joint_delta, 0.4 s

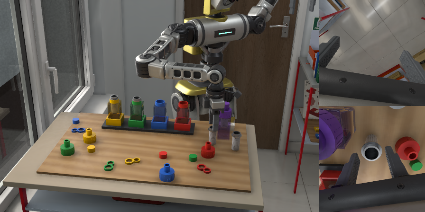R joints 72 57 -74 99 -99 92 -28, 451 -288 99, 0 0 -100, 93 -36 0, 47. L joints 9 138 25 104 -33 104 -151, 277 293 455, 0 0 -100, 0 100 0, 110. Torso joints 476. Base. Camera 1627 -1169 847, -80 43 -42, 48 88 0

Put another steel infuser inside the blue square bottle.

R490500496499493487497500 B500500500
